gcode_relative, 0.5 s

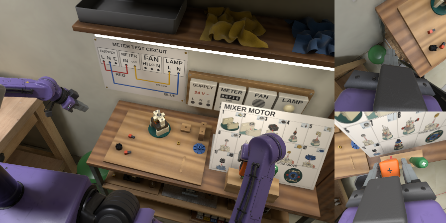R 359 -621 200, 40 -5 -91, -11 -99 0, 58. L 560 83 127, 36 -40 -84, -75 -66 0, 0. Base. Camera -128 -403 947, 66 10 -74, 16 -99 0

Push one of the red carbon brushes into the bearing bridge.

T1 G91 G1 X19.4 Y60.8 Z45.3 A0.6 B2.9 C10.2 S58.3
